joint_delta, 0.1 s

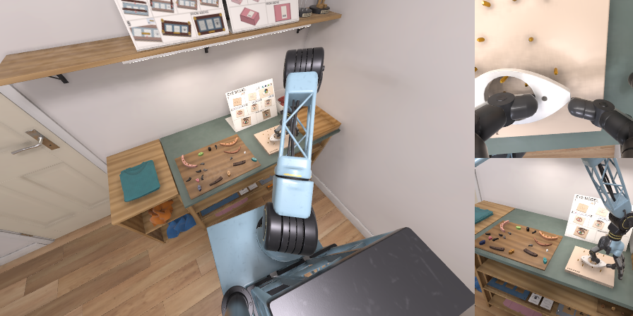R joints 28 54 -12 87 16 41 44, 666 -448 56, 0 1 -100, -4 -100 -1, 32, tips 0 -30 159, 30 95 176, 0 26 160, -30 95 176. Torso joints 522. Camera 9 176 904, 55 -21 -81, -36 -93 0

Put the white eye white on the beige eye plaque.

R501504502500501493497485t500508496i500497501m500489496r500497501
